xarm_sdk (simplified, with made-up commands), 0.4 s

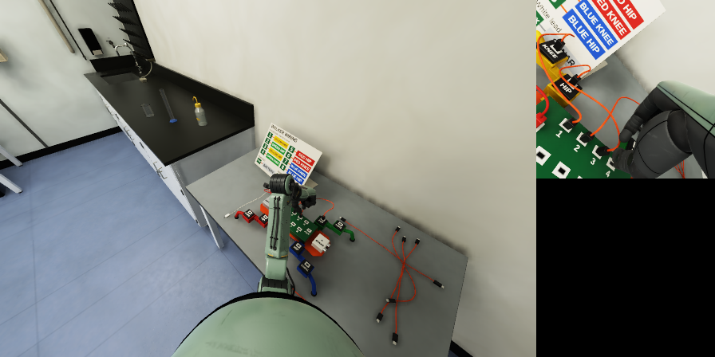R 598 -154 149, -15 -15 -98, 72 -69 0, 1, tips 20 41 147, 22 71 148, 8 52 88, -13 48 78. Base. Head 0 44. Camera 112 0 807, 72 0 -69, 0 -100 0
arm.set_servo_cartesian([597.7, -153.6, 148.9, 180.0, 12.4, 46.0])
arm.set_gripper_position(11)
arm.move_thumb(20.0, 41.2, 146.7)
arm.move_index(21.5, 71.3, 148.1)
arm.move_middle(7.9, 52.1, 87.7)
arm.move_ring(-13.5, 48.4, 78.1)
base.move(0.0, 0.0, 0.0)
head.move(0.0, 44.0)

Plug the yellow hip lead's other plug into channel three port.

arm.set_servo_cartesian([598.8, -154.6, 145.3, 179.8, 11.8, 44.7])
arm.set_gripper_position(77)
arm.move_thumb(19.0, 35.2, 148.7)
arm.move_index(20.2, 77.2, 149.7)
arm.move_middle(7.9, 52.1, 89.7)
arm.move_ring(-13.5, 48.4, 80.1)
